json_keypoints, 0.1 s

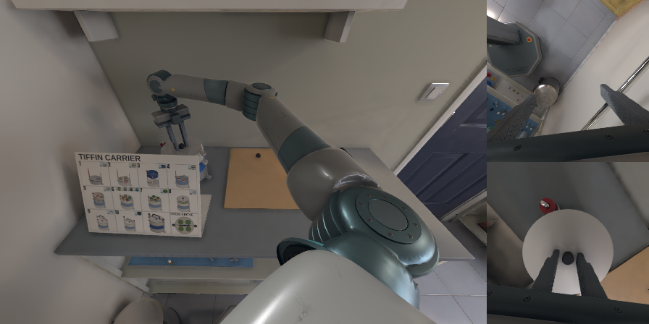R 729 -276 1037, 0 0 -100, -5 -100 0, 34. L 199 555 1193, 0 0 -100, 0 100 0, 128. Base. Head -45 41. Camera 114 -58 1460, 53 -53 -66, -70 -71 0
{"right": {"points": [729.0, -275.7, 1156.7, 729.8, -248.8, 1036.6, 727.2, -303.2, 1036.8]}, "left": {"points": [198.7, 555.0, 1313.0, 198.4, 628.8, 1192.9, 198.6, 480.8, 1193.2]}, "base": [0.0, 0.0, 0.000], "head": [-0.778, 0.722]}

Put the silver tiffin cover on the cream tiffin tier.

{"right": {"points": [728.6, -276.5, 1162.6, 729.4, -249.6, 1042.5, 726.8, -304.0, 1042.7]}, "left": {"points": [198.7, 554.8, 1313.1, 198.3, 628.7, 1193.0, 198.4, 480.7, 1193.2]}, "base": [0.1, 0.0, 0.000]}
